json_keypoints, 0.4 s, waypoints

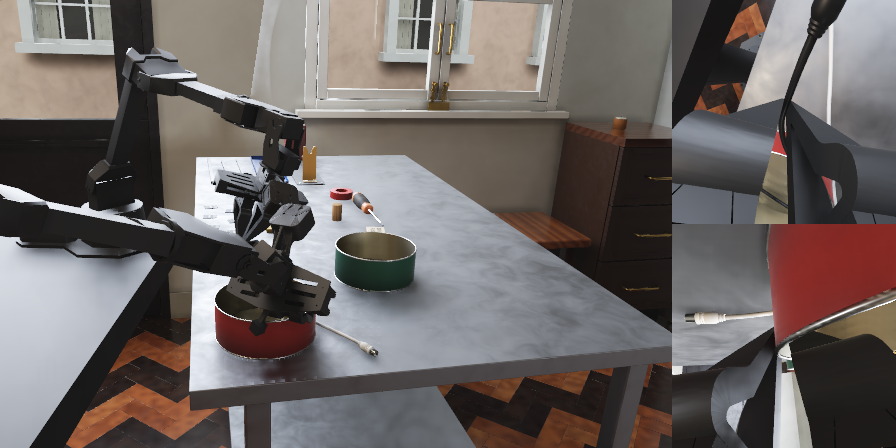R 486 19 51, 42 59 -69, -85 52 -8, 4. L 373 175 106, -36 5 -93, 89 33 -32, 4. Camera 490 -732 447, 4 95 -32, 100 -3 4
{"right": {"points": [434.9, -51.3, 133.3, 495.8, 13.2, 51.7, 475.6, 25.5, 49.8]}, "left": {"points": [415.4, 168.4, 217.7, 383.4, 179.0, 101.9, 362.1, 170.9, 109.6]}}

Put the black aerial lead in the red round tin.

{"right": {"points": [434.8, -51.5, 133.3, 494.2, 14.1, 51.5, 477.1, 24.5, 49.9]}, "left": {"points": [454.8, 160.9, 191.0, 405.9, 157.1, 81.0, 392.9, 144.2, 89.1]}}
